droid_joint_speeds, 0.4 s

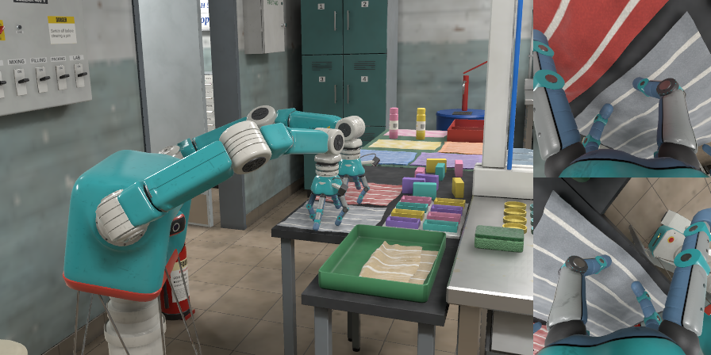R joints 131 27 -107 63 -49 81 74, 554 -24 29, -1 0 -100, -93 36 1, 41, tips 0 -27 123, 94 0 111, 0 27 123, -96 0 108. L joints 122 39 -104 51 -57 88 11, 632 177 29, 0 0 -100, 93 -37 0, 41, tips 0 27 123, 96 0 109, 0 -27 123, -96 0 109. Torso joints 188. Base. Camera 478 -1492 509, -5 97 -24, 100 5 -3

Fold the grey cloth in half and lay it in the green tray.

[-0.03, 0.00, -0.01, 0.04, -0.02, -0.05, 0.02, 0.67, 0.000, 0.000, 0.000, 0.000, 0.000, 0.000, 0.000, 0.000, 0.000, 0.000, 0.000, 0.000, -0.03, 0.01, -0.01, 0.05, -0.01, -0.05, 0.02, 0.67, 0.000, 0.000, 0.000, 0.000, 0.000, 0.000, 0.000, 0.000, 0.000, 0.000, 0.000, 0.000, 0.000, 0.000, 0.000, 0.000]
